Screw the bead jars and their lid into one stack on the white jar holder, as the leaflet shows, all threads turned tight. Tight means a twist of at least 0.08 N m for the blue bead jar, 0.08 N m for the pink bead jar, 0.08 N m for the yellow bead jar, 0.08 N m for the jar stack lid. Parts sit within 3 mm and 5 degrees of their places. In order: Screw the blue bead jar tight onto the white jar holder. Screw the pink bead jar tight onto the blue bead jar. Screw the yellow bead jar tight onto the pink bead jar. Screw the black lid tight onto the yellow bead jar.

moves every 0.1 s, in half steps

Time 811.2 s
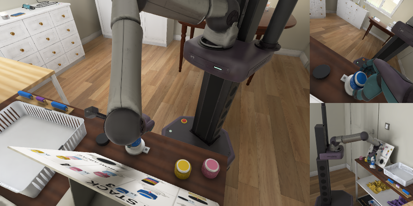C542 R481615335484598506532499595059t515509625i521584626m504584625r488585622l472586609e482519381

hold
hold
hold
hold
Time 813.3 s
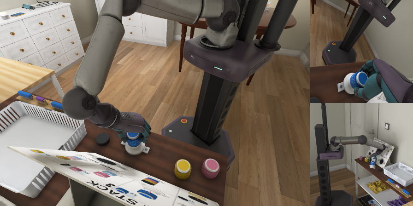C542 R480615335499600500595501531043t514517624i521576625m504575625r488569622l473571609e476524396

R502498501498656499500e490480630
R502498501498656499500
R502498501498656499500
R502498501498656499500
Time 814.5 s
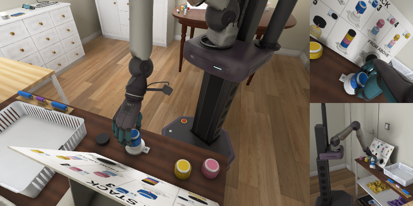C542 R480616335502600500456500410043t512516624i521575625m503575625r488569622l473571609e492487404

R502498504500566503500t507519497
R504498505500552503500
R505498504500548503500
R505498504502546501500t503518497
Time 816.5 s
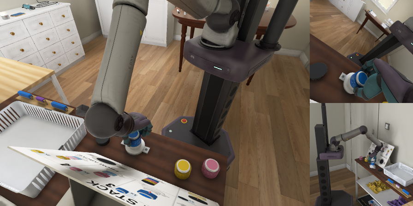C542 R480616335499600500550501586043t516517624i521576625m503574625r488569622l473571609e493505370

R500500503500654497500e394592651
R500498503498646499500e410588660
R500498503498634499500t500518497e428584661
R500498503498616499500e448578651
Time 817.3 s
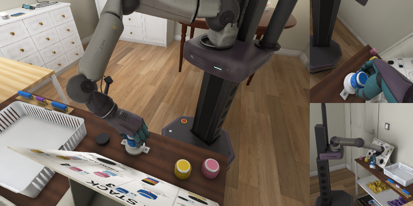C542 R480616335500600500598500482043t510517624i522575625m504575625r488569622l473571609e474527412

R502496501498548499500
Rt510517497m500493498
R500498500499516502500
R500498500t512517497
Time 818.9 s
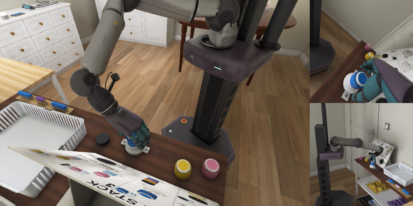C542 R480615335500600500594500467080t514499624i522595626m504594625r488592623l472592608e474525417

R518442499500482500500t501500500
R538436493500456500500
R557436488503430500500
R582452481512402501500
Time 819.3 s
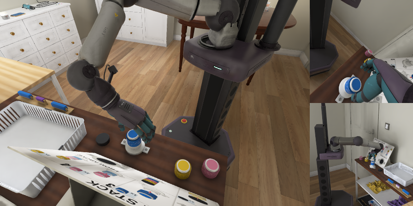C542 R484606334500600500599500484080t515499624i521595626m505595625r488595621l472593607e475521414

R598468476522382504500
R610486473536372509500
R614500471546368519500
R616508472550370533500
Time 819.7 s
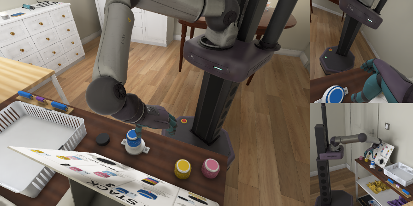C542 R500603331492599512589501546080t515499624i521595626m505595625r488595621l472593607e479518390

R619514475549370544500
R621518479541370556500e642474299
R620522483531370558500e671458316
R618524486516368555500e677456345
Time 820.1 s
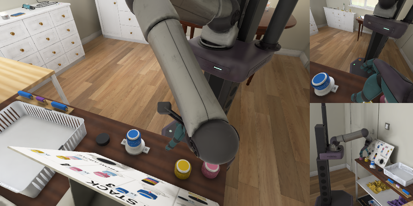C542 R516605327456588517537501593080t515499624i521594626m505595625r488595621l472593607e498515358

R616524489505364544500
R616524489498360529500
R613522493496358515500
R606520492498366506500
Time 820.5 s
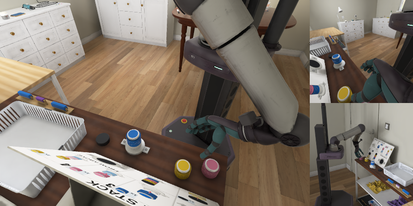C542 R533609324440577477465500594080t515499624i521594626m505595625r488595621l472593607e522510341

R593514493499380502500e580490470
R572510494500406500500
R554506495500434500500
R531502498500462500500
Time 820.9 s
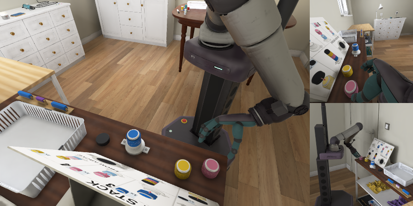C542 R547611321461576448420499560080t515499624i521594626m505595625r488595621l472593607e533508337

hold
hold
R502498501498498499500
hold
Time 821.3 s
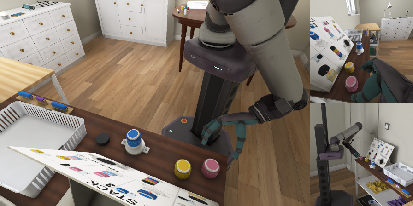C542 R549611321465576445415499553080t515499624i521594626m505595625r488595621l472593607e535508337

hold
R500498503500500500500
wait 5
R498498503
hold
hold
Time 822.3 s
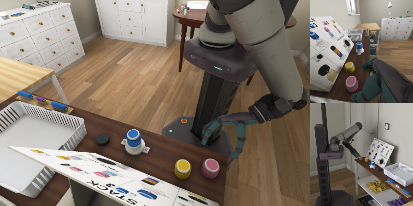C542 R549611321465576445415500553080t515499624i521594626m505595625r488595621l472593607e534508337

hold
hold
R495508496t500505500i500497499m499495500r500495500l500490502
R493518490
R484534478t500505500i500497500m500495500r500495500l500492501
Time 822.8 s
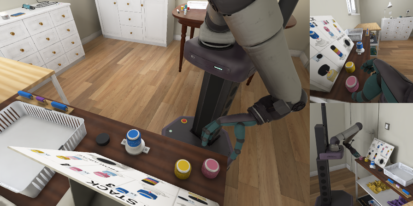C542 R548612320465576445415500553073t515503624i521591625m504590625r488590621l472584609e534508337

R478546469t500505500i500494500m500495500r500495500l500495500
R475554464t500505500m500495500r500495500l500496500
R475554464t500505500i500495500m500495500r500495500l500495500
R480542473t500505500i500495500m500495500r500495500l500495500
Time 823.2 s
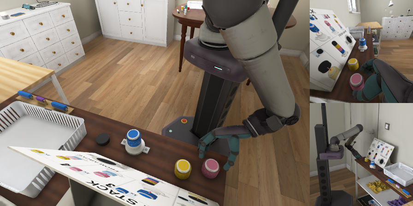C542 R544621314465576445415500553061t515509624i521585625m504584625r488584621l472578609e534514335

R486530482t500505500i500495500m500495500r500495500l500495500
R493516492t500504500i500495500m500495500r500495500l500495500
Rt500504500i500495500m500495500r500495500l500495500
Rt500504500i500495500m500495500r500495500l500495500
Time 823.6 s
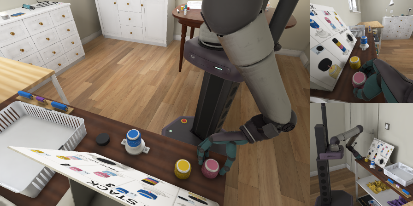C542 R543624312465576445415500553049t515514624i521579625m504578625r488578621l472571609e533517334

Rt500504500i500495500m500495500r500495500l500495500
Rt500504500i500495500m500495500r500495500l500495500
R500498500i500499500m500499500r500496500l500504500
Rt501511498i500497499m500499499
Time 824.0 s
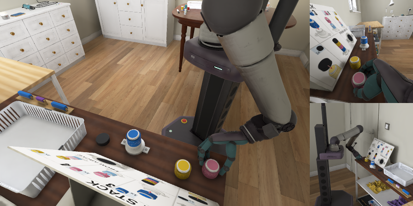C542 R543624312465576445415500553046t515515625i521576626m504576626r488572621l472570609e533517334

Rt501518497i500494499m500497499
Rt501518497i500491499m500495499
Ri499489498m500492498r500498500l500499500
Ri499488498
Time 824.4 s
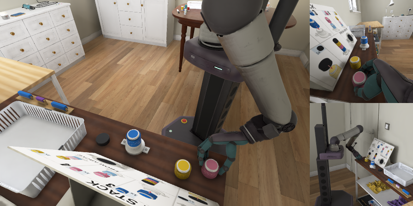C542 R543623312465576445415500553044t515518624i521577625m504576625r488571621l472572609e533517334

hold
Rt501517497
hold
R500498503
R499490504500498500500
R496476505500494500500
R484452508500480500500
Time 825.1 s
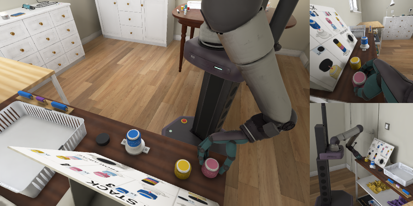C542 R543622312466576445414500552044t515518624i521576625m503576625r488570621l472572609e533516335

R466430512500464500500
R433412522498438499500e437382583
R404406531498418499500e421358621
R390418537500410500500e421356641
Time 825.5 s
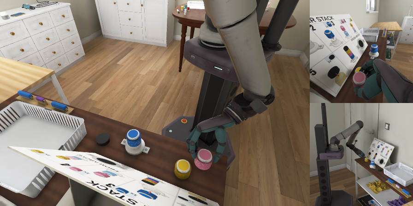C542 R535611313482576437404500528044t515518624i521576625m503576625r488570621l472572609e525500345

R389436541500412500500e427374650
R394452541502418501500e429400654
R400462540502424501500e428424659
R401470538499426502500e430444660
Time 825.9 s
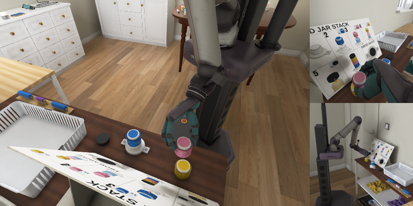C542 R517602319514576437402501479044t515518624i521576625m503576625r488570621l472572609e514482368

R402474537499430502500e434462661
R405480533499434502500
R413484529500440503500
R420486527502448501500e452506624
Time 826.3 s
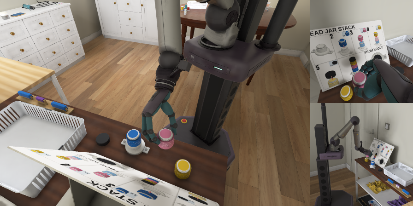C542 R504599324535576445416500447044t515518624i521576625m503576625r488570621l472572609e504478392

R428488523502452501500e455516614
R430490520500454500500e455526606
R430490520499456502500e461530586
R424490521498454503500e474524545
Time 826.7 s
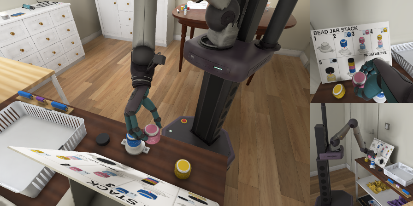C542 R495597326546576454429501430044t515518624i521576625m503576625r488570621l472572609e497481408

R422492521499450504500e486514492
R422494524500446503500e492514454
R425494523503442500500e486522442
R417494527503436500500
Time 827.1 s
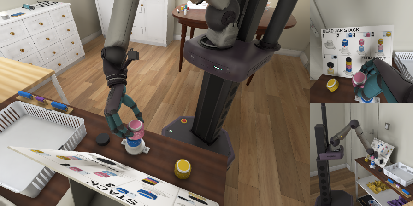C542 R482596330557576469454498411044t515518624i521576625m503576625r488570621l472572609e495483406

R402492531503428500500t500517497m501493499
R400494533503428500500
R416496529503438500500
R444498521503458500500
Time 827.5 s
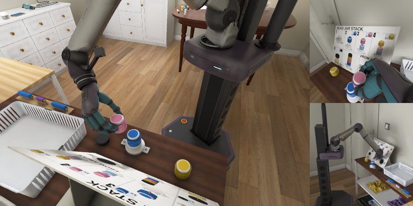C542 R469595335564576489485499401044t514518624i521576625m504576626r488570621l472572609e488493398

R470498513
R490498507502490501500
hold
hold
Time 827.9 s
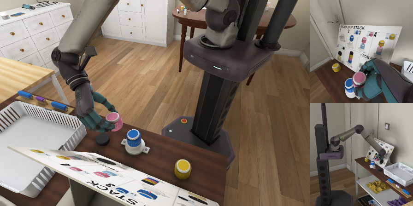C542 R465595336565576497495500400044t514518624i521576625m504576626r488570621l472572609e487497396

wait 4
R501498498
R502498497
hold
hold
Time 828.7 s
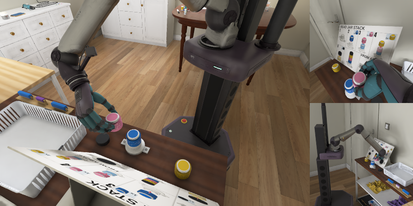C542 R465595336564576497495500400044t514518624i521576625m504576626r488570621l472572609e487497396

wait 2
R510502500
R520506500t502517497m500492498
R540514497499500502500
R558520496499500504500e509484504
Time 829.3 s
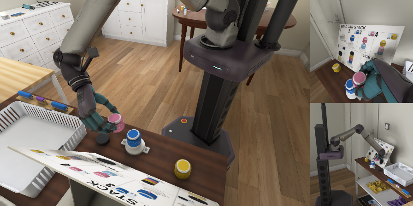C542 R467596336564576497495500400044t515518624i521576625m504576626r488570621l472572609e487496395

R569526495501500506500
R568528496501500506500
R554530495
R537528498
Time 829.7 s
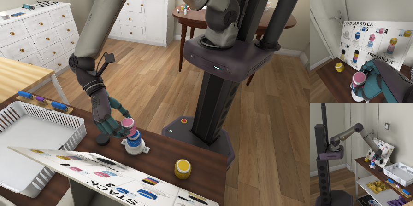C542 R477600335562578497495500400044t515517624i521576625m504576626r488570621l472572609e489494396

R521526498
R510524500
R504520501499500502500
R502514501499502502500
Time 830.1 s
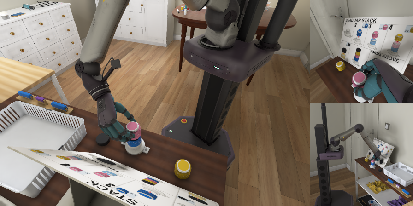C542 R480604334562578497495500400044t515517624i521576625m504576626r488570621l472572609e488495395

R500508503499514502500
R502502504500530500500
R504500505500558500500i500492499m501494499e509470554
R505500506500582500500
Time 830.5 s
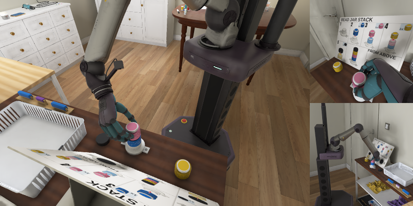C542 R479605335561579489482500402044t515516624i521575625m504575625r488570621l472572609e488494398

R506500509500588500500
R508500509500580500500e507478590
R508500506500570500500e498494596
R508500506501564498500e496504592
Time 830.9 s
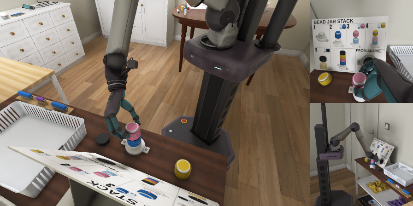C542 R479606335550579464442499418044t515516624i521574625m504574625r488570621l472572609e489489411

R511500506501560498500e501500556
R514500505501558498500e514482495
R512500504501556498500e524468445
R512500504501556498500
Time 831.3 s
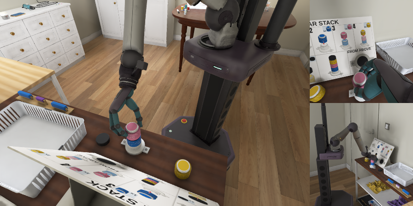C542 R479605335539578451422500437044t514517624i521575625m504576626r488570621l472572609e491488416

R510502503500560500500
R512502501502568501500
R513502502502580501500t504517497i499490498m500492498r500498500
R514502501502588501500
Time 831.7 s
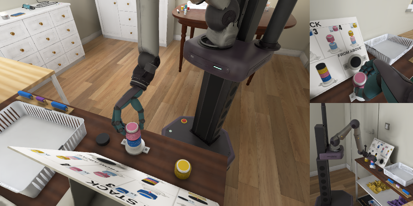C542 R480605335519578440404501471044t513517624i521576625m504576626r488570622l472572609e496483401

R514502501502596501500
R514502501502600501500
R516502499503604500500t505518497m501493498
R517502498503608500500e553514393
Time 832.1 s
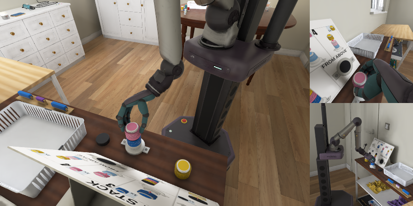C542 R480605335487578439402501522044t514517624i521575625m504576625r488569622l472572609e504482381

R516500495503612500500e540524410
R516500492500618500500e525536421
R514500491500624500500e513548430
R516502489501626498500
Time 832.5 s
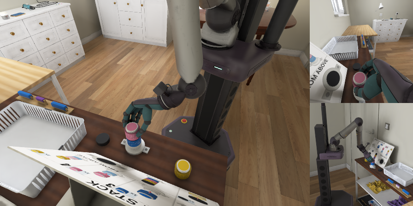C542 R480606335454578457432500573044t514517624i521575625m504576625r488569622l472572609e509486368

R514502488500616497500
R513502490500594497500
R510500493500566497500
R508500496
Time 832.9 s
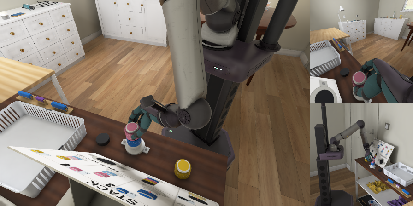C542 R481606335439578488480500598044t516517624i521576625m504576625r488569622l472572609e508494361

R506500499498518499500
R506500499t500517497
hold
hold
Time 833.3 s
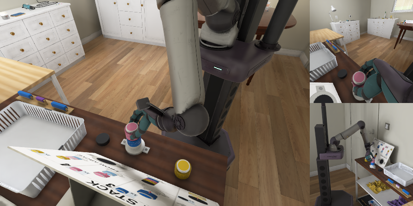C542 R481606335439579492488500599044t517517624i521576625m504576625r488568622l472572609e508495361

R500498503500500500500
hold
hold
hold
R500498503
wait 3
Rt499517497
R502500501t499510499i500494500m500496500
R504500501t500501500i500499500m500499500
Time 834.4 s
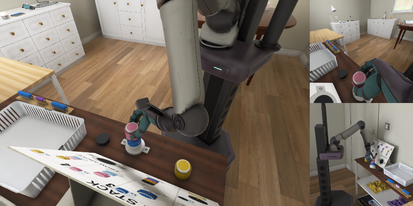C542 R481606335439579493488500599045t516517624i521576625m504576625r488568622l472572609e508495361

R504500501498498499500t501498500i500502500m500502500r500502500l500502500
Rt500496500i500504500m500504500r500505500l500505500
Rt500492500i500507500m500508500r500512500l500513500
Rt499494500i499507500m500506500r500513500l501510500
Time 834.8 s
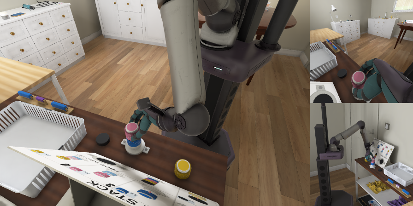C542 R481606335439579492487500599057t516511625i522582626m504582626r488577622l472581610e508495361

R500498503498492499500t499497500i499503500m500503500r500510500
R499498504500480493500l500503500
R498498506504458485500i500499500
R493496510508426476500
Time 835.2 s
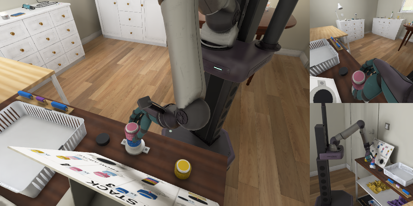C542 R481606335444582485475500597060t515509625i521584626m504584625r488584622l472586609e508494362

R490496510516398469500
R488496509524376465500
R491496506532366467500
R490498503540360470500
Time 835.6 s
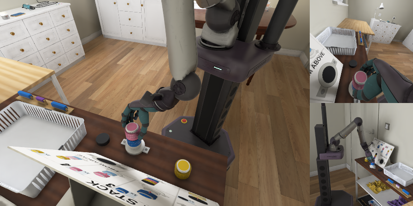C542 R480606335475592470422500563060t515509625i521584625m504584625r488584622l472586610e507484374

R494498501544358478500
R496498499548358486500
R497498498548358496500e503470555
R498498496544356505500
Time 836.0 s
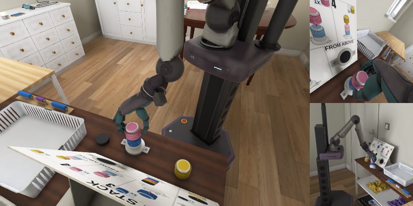C542 R481606335501599486400500492060t515509625i521584625m504584625r488584622l472586610e508477385

R500498497533356510500
R501498498522356511500
R502500501511356508500
R502500504504354505500
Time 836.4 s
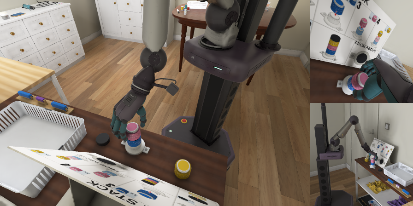C542 R481607334501600500435501424060t515509625i521584625m504584625r488584622l472586610e505476395

R499500504500352503500
R497496508499352502500e402602664
R492494507496352502500e412616634
R491494506494352501500e421622591
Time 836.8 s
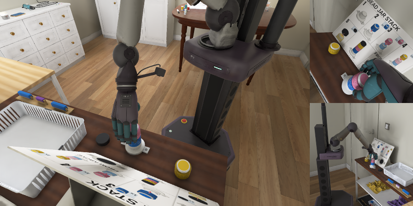C542 R481607335500600502509502400060t515509625i521584625m504584625r488584622l472586610e490488418

R493496502496352499500e430622543
R494496501497350498500
R497498500498350499500
R497498500498350499500
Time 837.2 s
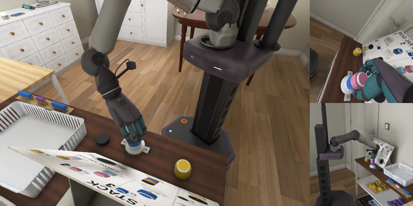C542 R480607335499600500571501430060t515509625i521584625m504584625r488584622l472586610e481505422

R500498500500350500500
R501498498501350498500
R502498497501350498500
R504498495501350498500
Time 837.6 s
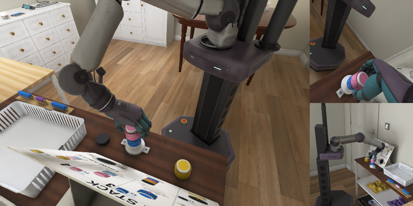C542 R480607336499600499599501512060t515509625i521584625m504584625r488584622l472586610e477515406

R504498495501352498500
R504498495503356500500
R504498495503370500500
R502498497502394501500e519494442
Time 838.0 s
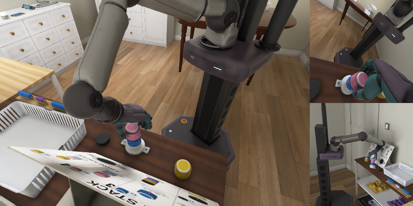C542 R480607335500600500564500577060t515509625i521584625m504584625r488584622l472586610e480516390

R502498497500426500500
R503498500500456500500
hold
hold
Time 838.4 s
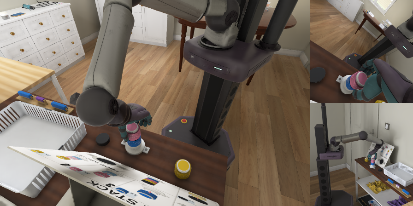C542 R480606335500600500543500590060t515509625i521584625m504584625r488584622l472586610e481515386

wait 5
R500500503
hold
hold
Rt500505500i500495500m500495500r500495500l500496500
R502500501500502500500
